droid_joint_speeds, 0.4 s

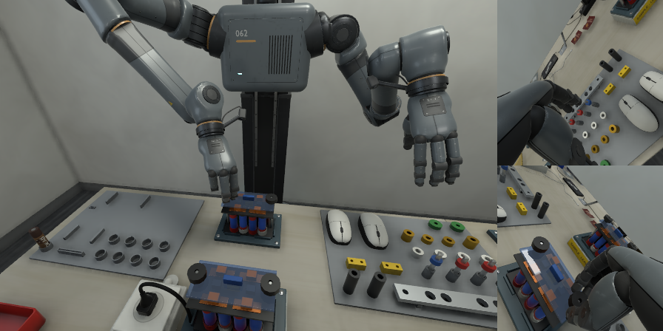R joints 103 59 -134 130 13 -40 114, 470 -65 859, 0 1 -100, 92 39 1, 19, tips 17 27 123, 25 62 124, 6 63 125, -14 42 57. L joints -2 38 2 139 26 -103 10, 437 347 945, -13 26 -96, -98 11 16, 96, tips 17 13 122, 29 -106 123, 6 -107 125, -18 -107 121. Torso joints 634. Base. Camera 885 38 1190, -85 -10 -52, -11 99 -2

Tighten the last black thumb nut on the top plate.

[-0.34, -0.52, 0.76, -0.06, 1.35, -1.63, 1.24, 0.95, 0.000, 0.000, 0.000, 0.000, 0.000, 0.000, 0.000, 0.000, 0.000, 0.000, 0.000, 0.000, -0.01, 0.00, 0.00, 0.01, -0.01, 0.01, 0.00, 0.00, 0.000, 0.000, 0.000, 0.000, 0.000, 0.000, 0.000, 0.000, 0.000, 0.000, 0.000, 0.000, 0.003, 0.000, 0.000, 0.000]
